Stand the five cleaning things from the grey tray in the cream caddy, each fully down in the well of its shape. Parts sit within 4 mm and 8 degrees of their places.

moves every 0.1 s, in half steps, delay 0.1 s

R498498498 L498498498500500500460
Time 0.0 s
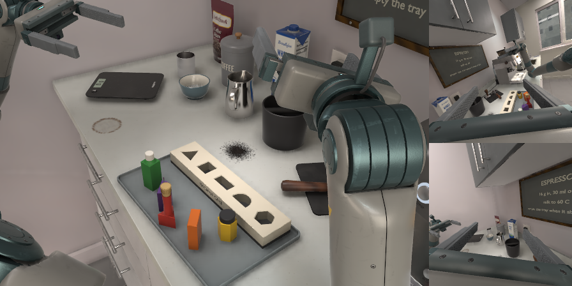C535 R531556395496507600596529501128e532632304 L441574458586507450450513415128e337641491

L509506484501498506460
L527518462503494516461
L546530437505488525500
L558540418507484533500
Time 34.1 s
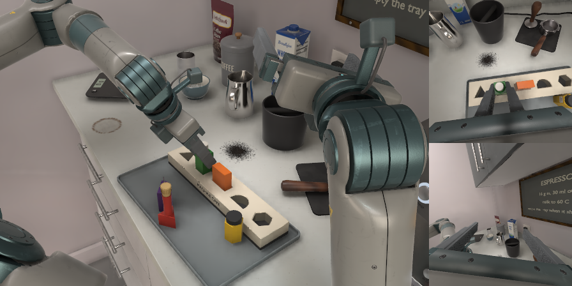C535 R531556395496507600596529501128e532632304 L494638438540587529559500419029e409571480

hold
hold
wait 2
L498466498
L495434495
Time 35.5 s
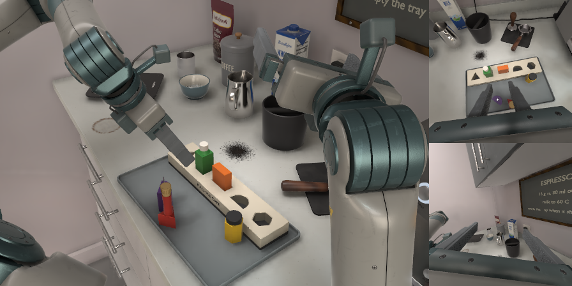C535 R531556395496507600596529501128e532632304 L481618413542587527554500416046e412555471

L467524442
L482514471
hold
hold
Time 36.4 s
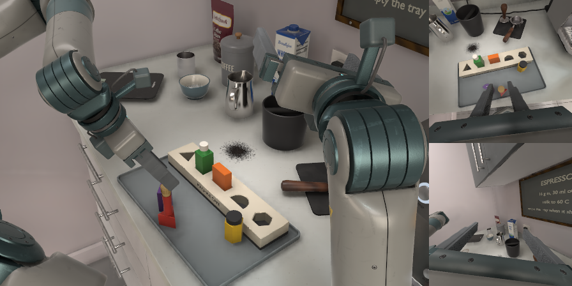C535 R531556395496507600596529501128e532632304 L476624403542587525552500415034e418555465

L498584500e518548498
L496576499e516552501
L496562499e513544501
L496538499
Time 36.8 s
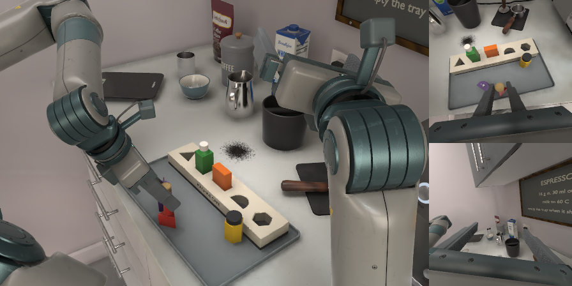C535 R531556395496507600596529501128e532632304 L476638403542587525552500414034e421563465

hold
hold
hold
L498498500500500500466
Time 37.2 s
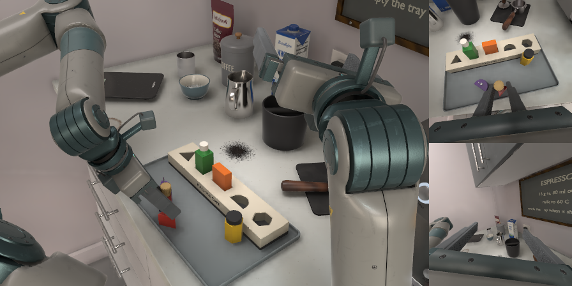C535 R531556395496507600596529501128e532632304 L476641403542587525552500414034e422567465

hold
hold
hold
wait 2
L496472499
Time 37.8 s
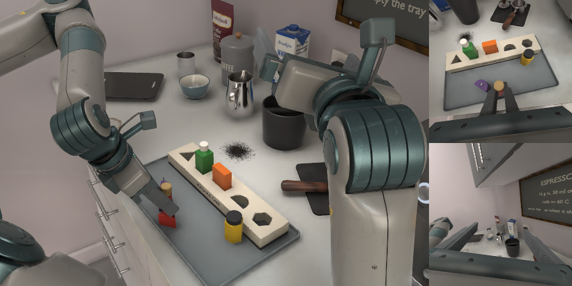C535 R531556395496507600596529501128e532632304 L476641403542587525552500414017e422567465

L496444501
L497408503
L498390511500504500500
L502382528500510500500
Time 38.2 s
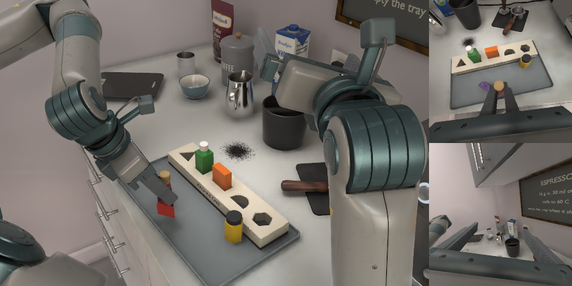C535 R531556395496507600596529501128e532632304 L476632404542587525552500414017e421562465

L507390550500518500500
L510422576500528500500
L512456596500536500500e407512583
L514494605500540500500e403542592
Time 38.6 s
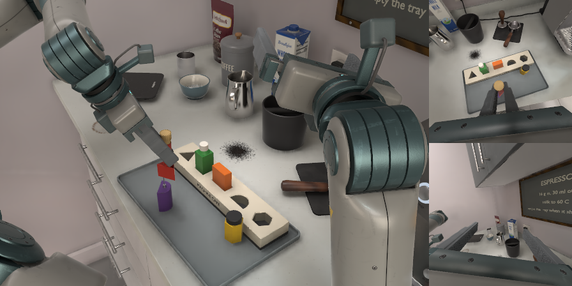C535 R531556395496507600596529501128e532632304 L478615412544587520541500409017e411554472

L515516609500542500500e404560588
L515532607500542498500e412572576
L514542605500542498500e413578570
L511550602500540498500e420576558
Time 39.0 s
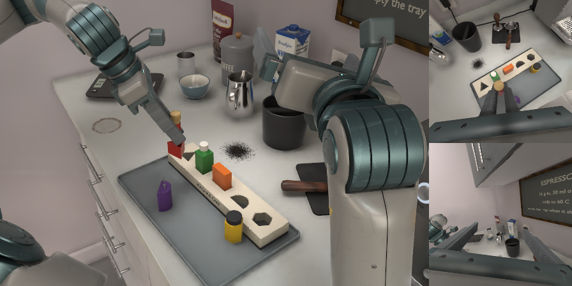C535 R531556395496507600596529501128e532632304 L481618431547588508518500402017e394562487

L510554596500538500500
L506554578502530500500
L504550558502522500500
L503534532502514498500
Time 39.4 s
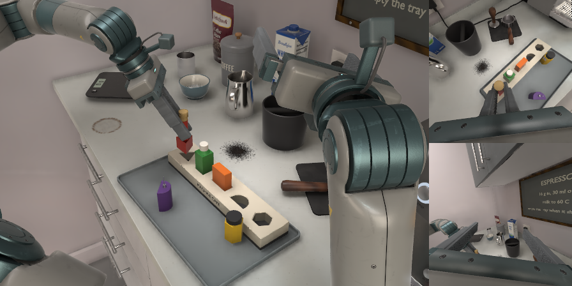C535 R531556395496507600596529501128e532632304 L483627446548588498497499400017e382574496

hold
hold
L496498501
hold
hold
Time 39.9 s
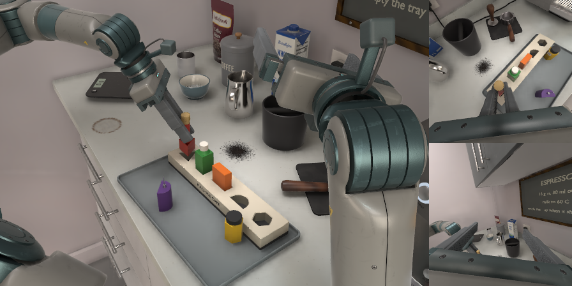C535 R531556395496507600596529501128e532632304 L484631449549587496493500400017e379578497

L496506499
L498514498
L497522497
L498524498
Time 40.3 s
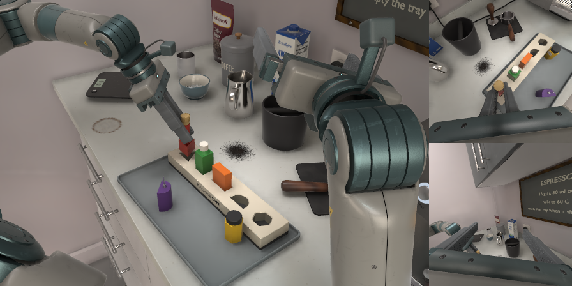C535 R531556395496507600596529501128e532632304 L484632449549587496493500400017e379579497

L496526499
L496526501
L496526499
L498522500
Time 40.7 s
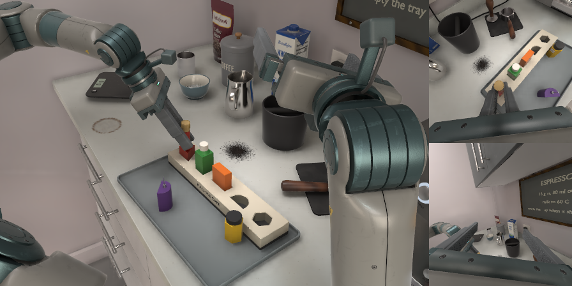C535 R531556395496507600596529501128e532632304 L483636449549587496493500400017e379582498

L498514498
L498506498498500500500
hold
hold
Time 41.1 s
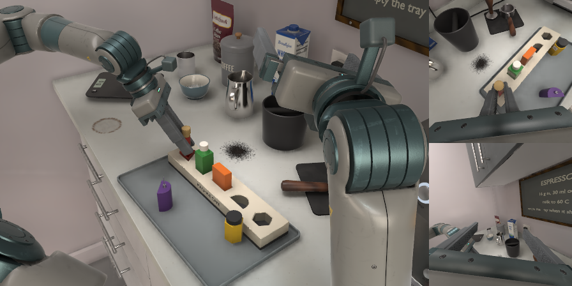C535 R531556395496507600596529501128e532632304 L484639449549587496493500400017e379584498

hold
L496500501500500500540
hold
L498498500
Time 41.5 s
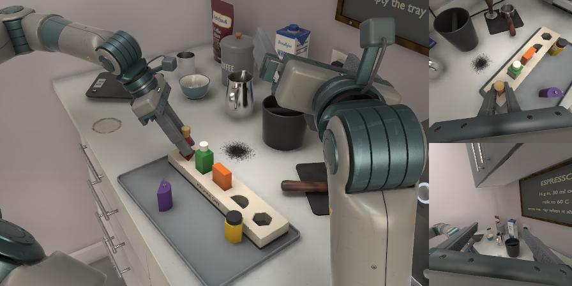C535 R531556395496507600596529501128e532632304 L483640449549587496493499400037e379584498

hold
hold
hold
L496470499
L496440499
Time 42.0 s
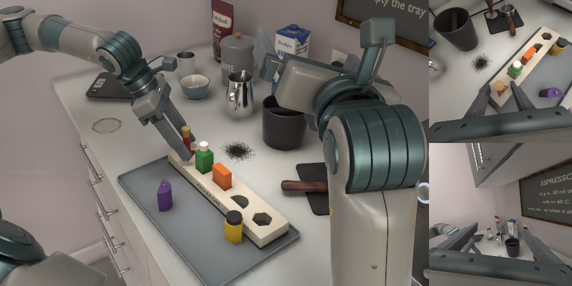C535 R531556395496507600596529501128e532632304 L484640449549587496493499400057e379584498

L495404495e503438493
L493388485
L485390460500502500500
L476408434500504500500
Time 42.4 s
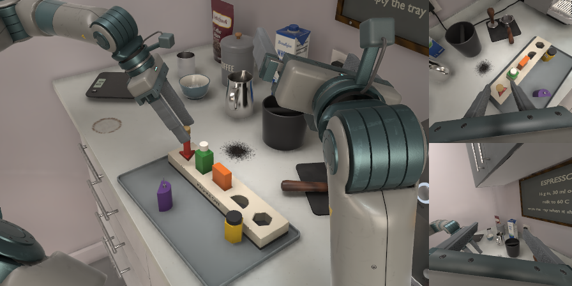C535 R531556395496507600596529501128e532632304 L483625448549587496493499400057e379576497

L466448407500506498500
L461486392500506498500
L457522386500506498500
L458542388500506500500e547502480
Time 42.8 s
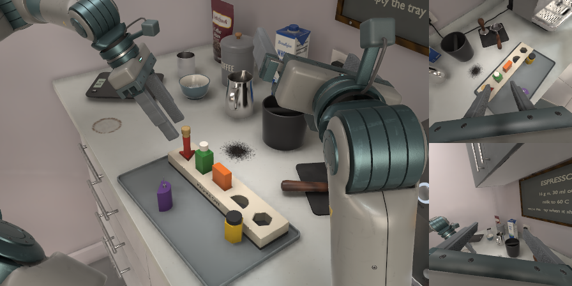C535 R531556395496507600596529501128e532632304 L478616433549587495490500400057e382568494

L463554404500506500500
L471554422500506500500
L479540451
L489522476
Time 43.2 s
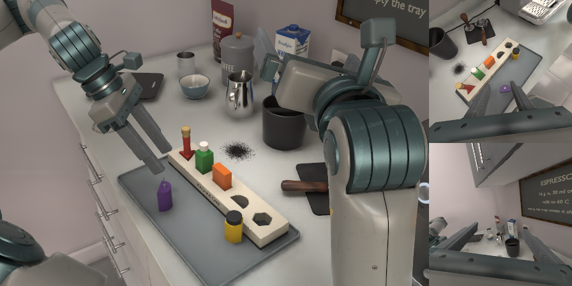C535 R531556395496507600596529501128e532632304 L472625417549587494487500401057e390569491

hold
hold
hold
L498522500500500500508
L498546500
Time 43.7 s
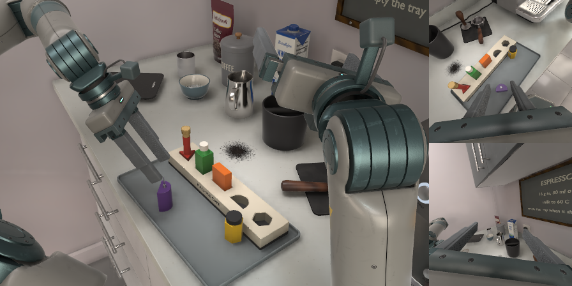C535 R531556395496507600596529501128e532632304 L472627415549587493486500401057e392571490

L496566499
L496568499
L496560499e501546506
L498550498e501534504
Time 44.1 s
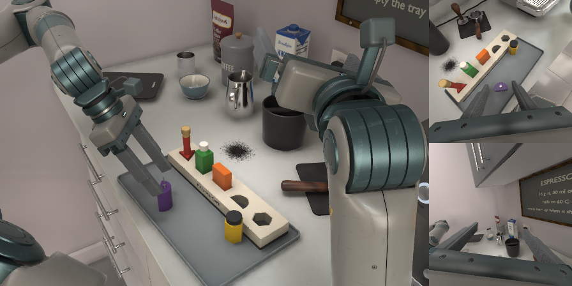C535 R531556395496507600596529501128e532632304 L472636415549587493486500401065e393578491

L498530500e500522502
L498514498e500514502
Le502508500
hold
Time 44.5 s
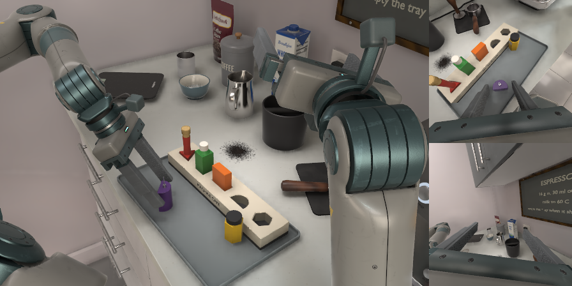C535 R531556395496507600596529501128e532632304 L472643415549587493486500401065e393582491

hold
hold
L498498500500500498460
L498498500500500498460
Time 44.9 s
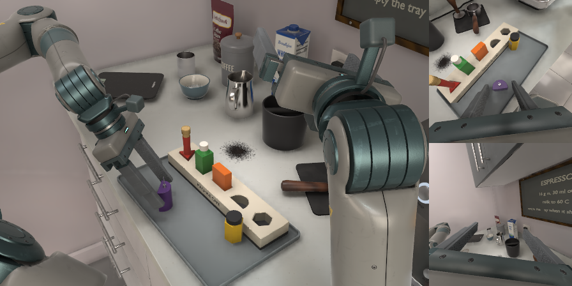C535 R531556395496507600596529501128e532632304 L472643415549587493487500401065e393583491

L496498501500500500460
L496498499500500500460
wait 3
L498498500
hold
hold
L500474500
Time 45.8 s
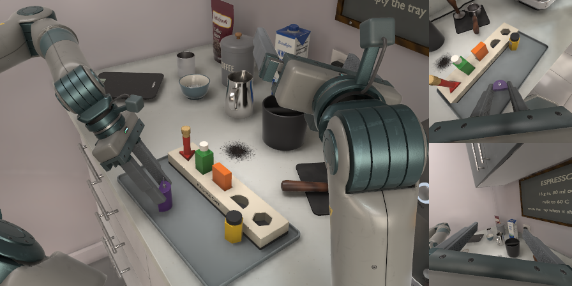C535 R531556395496507600596529501128e532632304 L472643415550587493486500401040e393583491

L506448499500496500500
L526424497500486500500e526440478
L545420492500474500500e547432463
L563428491500462500500
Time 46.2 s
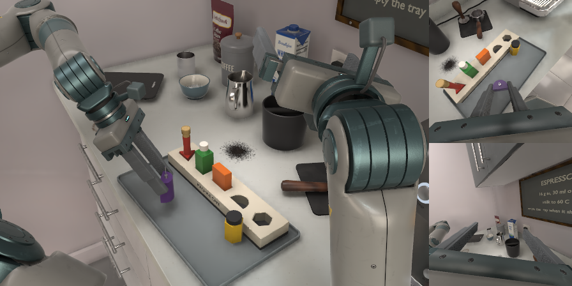C535 R531556395496507600596529501128e532632304 L474635415550587495491500400040e394578490

L573440488500458500500
L576452490502456498500
L576460490502456498500
L576466490502454498500
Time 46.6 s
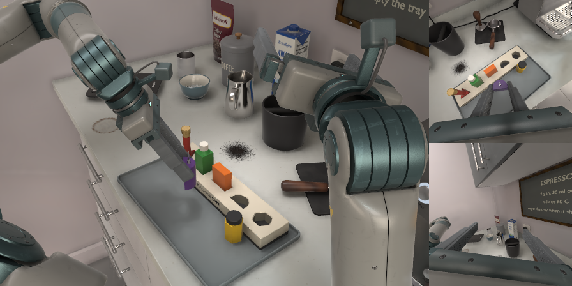C535 R532556395496507600596529501128e532632304 L487625413549587507515500401040e406568481

L576472490500454498500
L577480488500454498500
L575492488502456498500
L571514489502458498500
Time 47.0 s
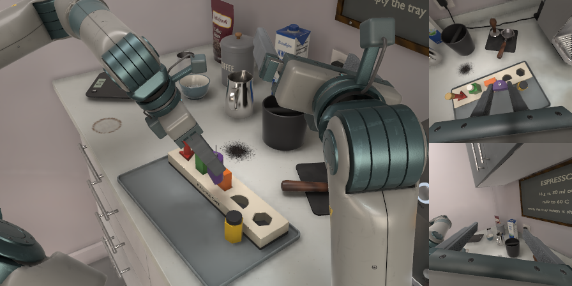C535 R531556395496507600596529501128e532632304 L500621412545587520541499409040e418563469

L561536491502464498500
L542556495500474498500
L520560498
L504544499
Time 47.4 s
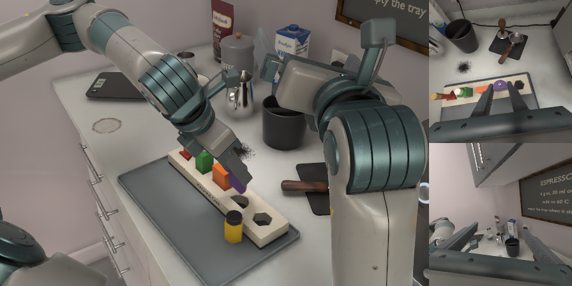C535 R532556395496507600596529501128e532632304 L511627410541587529558500419040e428565457

L498522498
hold
hold
hold
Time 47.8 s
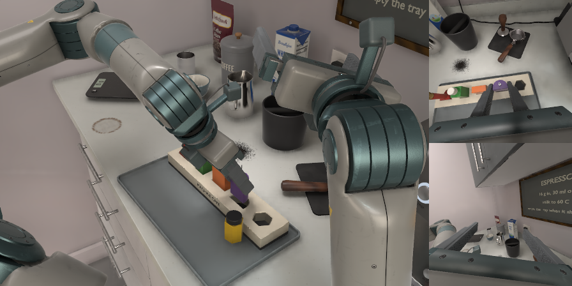C535 R531556395496507600596529501128e532632304 L511632410541587529559499419040e429569456

hold
L498506500500498502500
L498514502
L498522500
L498524500
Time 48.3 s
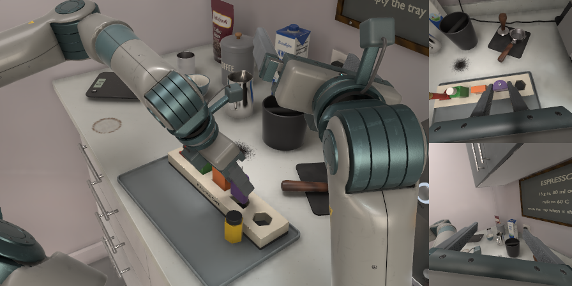C535 R531556395496507600596529501128e532632304 L511633410540587529559500419040e430570456

L496524501
L496524501e503510497
L496524501
L498522498
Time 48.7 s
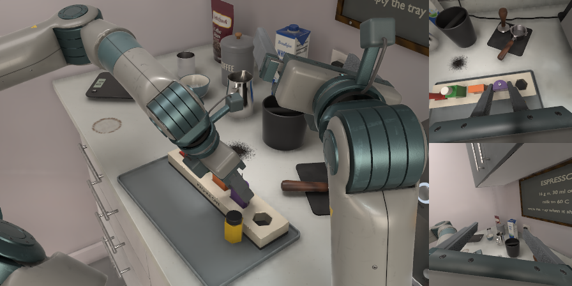C535 R531556395496507600596529501128e532632304 L511638410540587530560500420040e430572456

L498514498
hold
hold
hold
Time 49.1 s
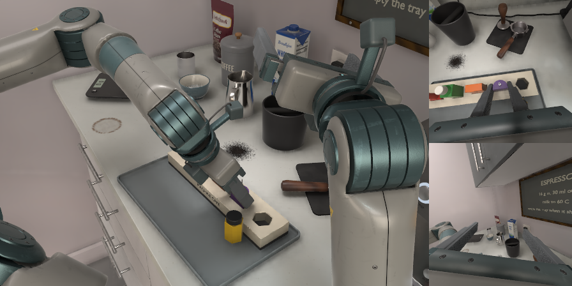C535 R531556395496507600596529501128e532632304 L511641410540587530559500420040e431573456

L496498501500500500513
hold
hold
hold
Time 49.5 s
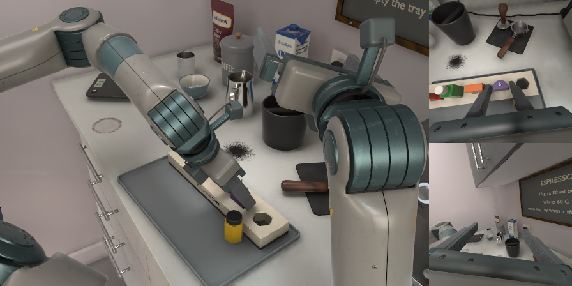C535 R531556395496507600596529501128e532632304 L511641410540587529559500420053e431573456

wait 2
L498474498
L496448493502502498500
L493430477502512498500
L491430457502522498500
L487452439502532498500
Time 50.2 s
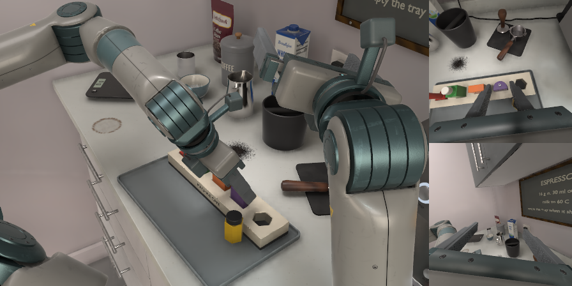C535 R531556395496507600596529501128e532632304 L511635409541587529558500419053e430570455

L487476429501536496500
L485504432501536496500
L487520439501532496500
L490520461
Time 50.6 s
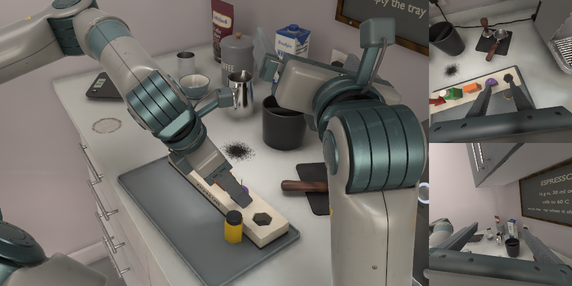C535 R531556395496507600596529501128e532632304 L509629398547585521541500409053e430567454

L493512479
L497502495500504500500
hold
hold
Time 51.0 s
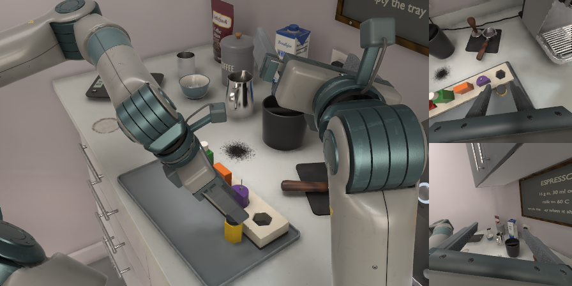C535 R531556395496507600596529501128e532632304 L508632393550585518533500406053e431568454

hold
L496522499
L496544499
L496558499
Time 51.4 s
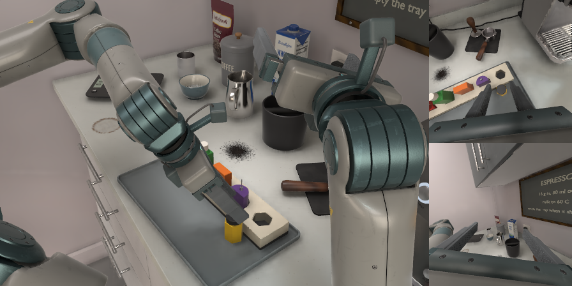C535 R531556395496507600596529501128e532632304 L508633394550585517532500405053e431569454

L498552500
L498534498
hold
hold
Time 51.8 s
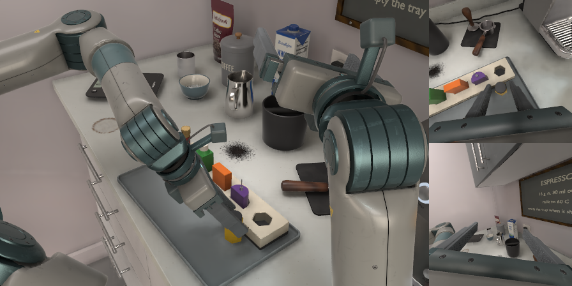C535 R531556395496507600596529501128e532632304 L508642394550585517532500405053e432575455

hold
hold
L496498501500500500460
L496498501500500500460
L496498501500500500460
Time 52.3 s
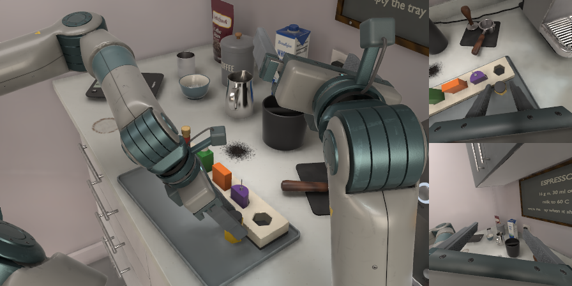C535 R531556395496507600596529501128e532632304 L508643393550585517532500405038e432575454

L498498500500500500490
L498498500500500500490
L498498500500500500490
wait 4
L498478498
L496454499
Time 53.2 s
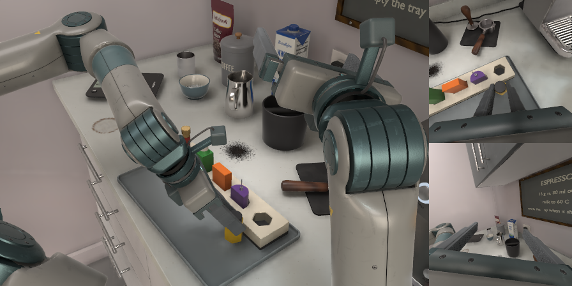C535 R531556395496507600596529501128e532632304 L508643394550585517532500405032e432575455

L495422497
L500406498500502500500
L517406503500510500500
L537422511500520500500e489464504
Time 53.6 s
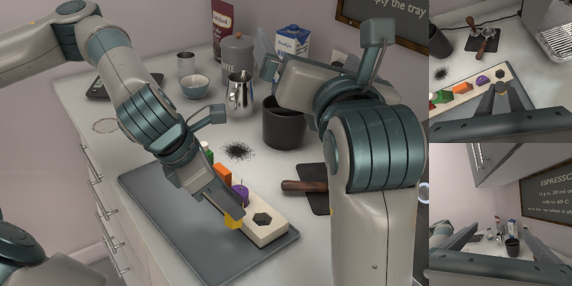C535 R531556395496507600596529501128e532632304 L508630393550585517532500405032e431569454

L557466519500528498500
L566510523500530498500
L558544520500526498500
L542550514500518498500
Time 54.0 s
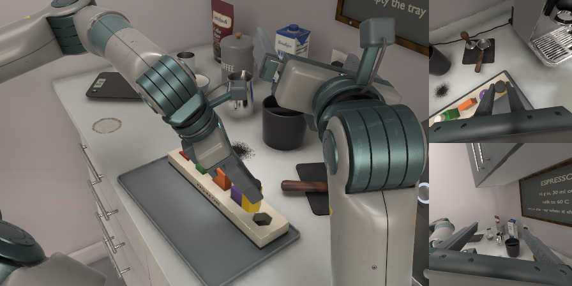C535 R531556395496507600596529501128e532632304 L518626396551585509517500401032e429566456

L520534506
hold
L498502500
hold
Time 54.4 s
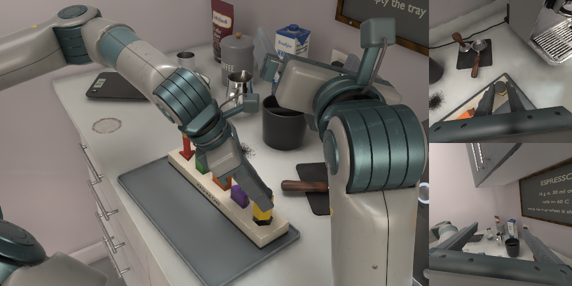C535 R531556395496507600596529501128e532632304 L522632397552585506511500401032e430572457

hold
hold
L498506498
L496514499500502500500
L496522499
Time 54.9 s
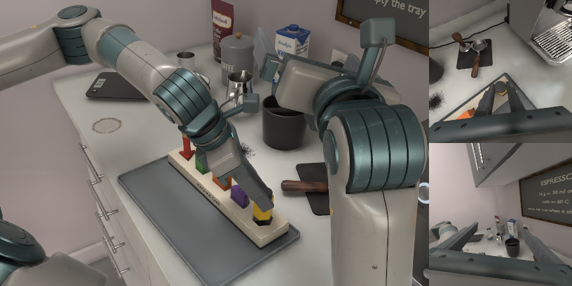C535 R531556395496507600596529501128e532632304 L522632398552585506511500401032e430573457

L496524501
L498526500
L498526498
L498524498
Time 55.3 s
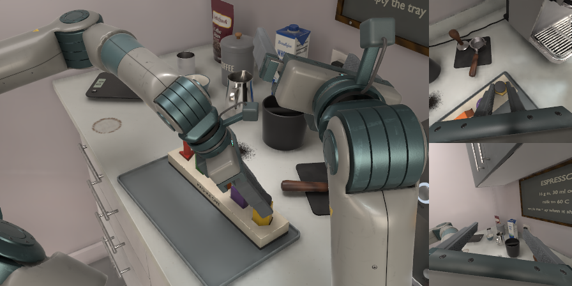C535 R531556395496507600596529501128e532632304 L522636398552585505510500401032e430575457

L496520499
L496514499
hold
hold
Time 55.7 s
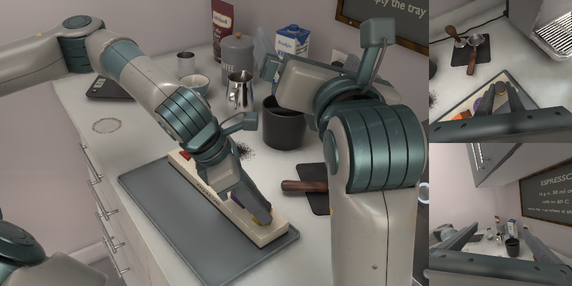C535 R531556395496507600596529501128e532632304 L522640397552585505510500401032e430578457

hold
hold
hold
L498498500500500500513
hold
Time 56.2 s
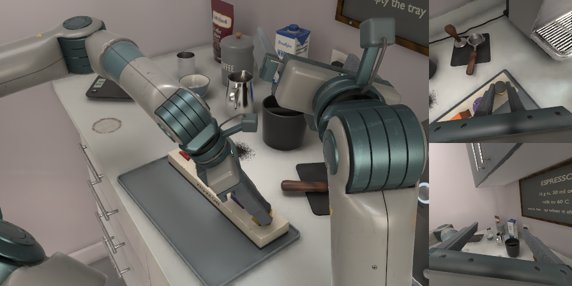C535 R531556395496507600596529501128e532632304 L522641397552585505510500401032e430578457

L498498500
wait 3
L494470499
L490440500
L471408500
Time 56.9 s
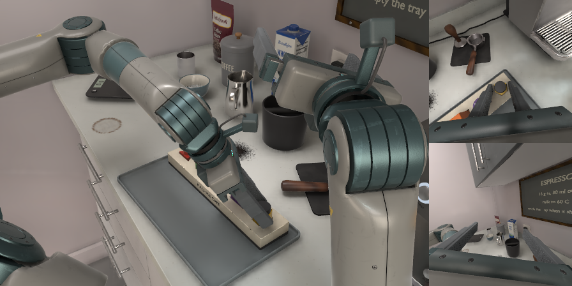C535 R531556395496507600596529501128e532632304 L522640397552585505510500401045e430578457

L451396498
L424398498
L410408501
L408432499e460448531
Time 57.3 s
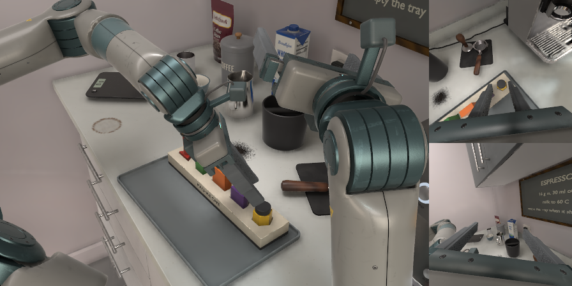C535 R531556395496507600596529501128e532632304 L516624397553585505510500401045e427568460

L416458501e465462528
L443480500
L469492500
hold
